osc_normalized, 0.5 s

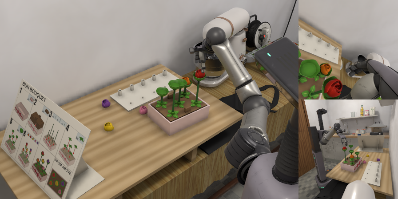R 27 -705 392, 0 1 -100, -6 -100 -1, 67, tips 13 0 105, 19 79 106, 5 79 106, -9 34 55. Base. Camera 501 516 1167, -17 -79 -59, -98 19 2

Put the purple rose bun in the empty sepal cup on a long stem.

[0.001, -0.003, 0.057, 0.000, 0.000, 0.000, -0.65, 0.000, 0.000, 0.000, 0.000, 0.000, 0.000, 0.000, 0.000, 0.000, 0.000, 0.000, 0.000, 0.000, 0.000, 0.000]
